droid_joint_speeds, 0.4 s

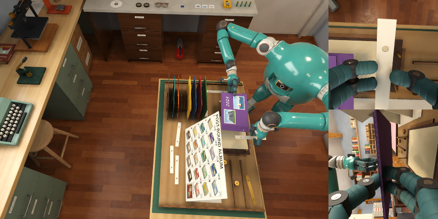R joints 53 92 -44 142 -57 -22 -50, 466 -109 933, 63 78 -1, 0 -2 -100, 0, tips 0 -8 145, 12 7 146, -12 7 146. L joints 147 55 -110 74 -57 88 94, 590 164 957, -5 4 -100, 61 79 0, 14, tips 0 16 130, 12 -14 131, -12 -15 131. Torso joints 346. Base. Camera 1218 206 2002, -27 -39 -88, -82 57 0

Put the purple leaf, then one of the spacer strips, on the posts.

[0.89, -0.71, -0.67, -0.43, 0.86, -0.13, -0.86, 1.00, 0.000, 0.000, 0.000, 0.000, 0.000, 0.000, 0.000, 0.000, 0.000, 0.00, 0.00, 0.00, 0.01, 0.00, 0.00, 0.01, 1.00, 0.000, 0.000, 0.000, 0.000, 0.000, 0.000, 0.000, 0.000, 0.000, 0.001, 0.000, 0.000, 0.000]
